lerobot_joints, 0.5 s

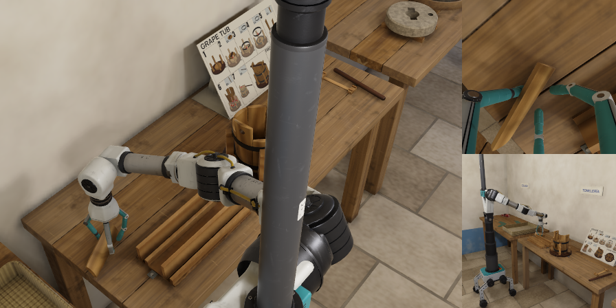R joints 60 20 -70 36 -114 72 -9, 674 -185 29, 2 1 -100, -91 -41 -2, 39, tips 0 -26 199, 23 13 199, -23 13 199. Torso joints 523. Base. Camera -272 390 1459, 45 -54 -71, -77 -64 0
{"j1.pos": 60.4, "j2.pos": 20.2, "j3.pos": -70.1, "j4.pos": 36.4, "j5.pos": -113.8, "j6.pos": 71.7, "j7.pos": -9.4, "grip.pos": 23, "thumb_x.pos": 0.0, "thumb_y.pos": -26.0, "thumb_z.pos": 199.3, "index_x.pos": 22.8, "index_y.pos": 13.3, "index_z.pos": 199.4, "middle_x.pos": -22.6, "middle_y.pos": 12.6, "middle_z.pos": 199.4, "t1.pos": 523.4, "forward.pos": 0.0, "left.pos": 0.0, "turn_left.pos": 0.0}

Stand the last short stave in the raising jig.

{"j1.pos": 61.5, "j2.pos": 20.6, "j3.pos": -69.5, "j4.pos": 33.9, "j5.pos": -113.0, "j6.pos": 72.0, "j7.pos": -12.4, "grip.pos": 23, "thumb_x.pos": 0.0, "thumb_y.pos": -25.7, "thumb_z.pos": 199.3, "index_x.pos": 23.3, "index_y.pos": 13.7, "index_z.pos": 199.3, "middle_x.pos": -23.1, "middle_y.pos": 12.7, "middle_z.pos": 199.3, "t1.pos": 523.4, "forward.pos": 0.0, "left.pos": 0.0, "turn_left.pos": 0.0}
